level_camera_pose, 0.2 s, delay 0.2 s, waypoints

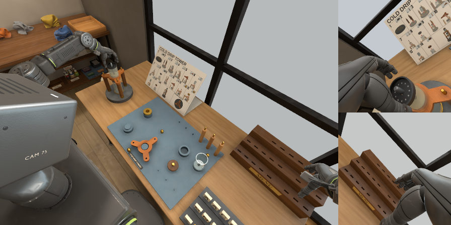R 426 484 129, 0 100 0, 66 0 75, 81, tips 13 -10 103, 18 89 104, 3 90 105, -11 90 102, -24 88 86. L -330 559 810, 1 100 -1, -64 0 -77, 64, tips 13 -1 105, 21 -78 106, 5 -78 106, -8 -35 49, -18 -34 44. Base. Camera 820, 2 78 62, 100 -3 0
R606621282500600500566500575081t500500500i500500500m500500500r500500500l500500500 L418640453501600499436500423064t500500500i500500500m500500500r500500500l500500500 B500500500

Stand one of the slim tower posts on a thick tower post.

R607621282500600500566500575081 L436633443500600500435500424067t500502500i500499500m500499500r500502506l500501503
